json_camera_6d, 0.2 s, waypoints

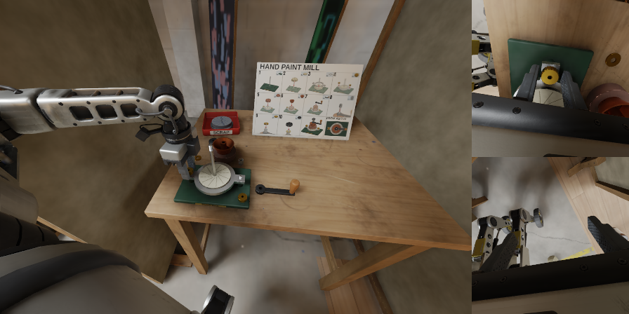R 441 214 146, 0 74 67, 91 28 -31, 110. L -141 40 473, 0 74 68, 19 -66 72, 35. Base. Head 25 42. Camera 412, 0 -74 -67
{"right": {"position": [0.441, 0.214, 0.146], "rotation": [0.421, -0.609, 0.672, 0.907, 0.283, -0.312], "gripper": 0.110}, "left": {"position": [-0.141, 0.040, 0.473], "rotation": [-0.982, -0.127, 0.142, 0.190, -0.664, 0.723], "gripper": 0.035}, "base": [0.000, 0.000, 0.000], "head": [0.435, 0.736]}

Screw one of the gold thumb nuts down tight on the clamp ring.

{"right": {"position": [0.441, 0.214, 0.146], "rotation": [0.421, -0.609, 0.672, 0.907, 0.283, -0.312], "gripper": 0.110}, "left": {"position": [-0.141, 0.040, 0.473], "rotation": [-0.994, -0.072, 0.082, 0.109, -0.669, 0.736], "gripper": 0.011}, "base": [0.000, 0.000, 0.000], "head": [0.434, 0.736]}
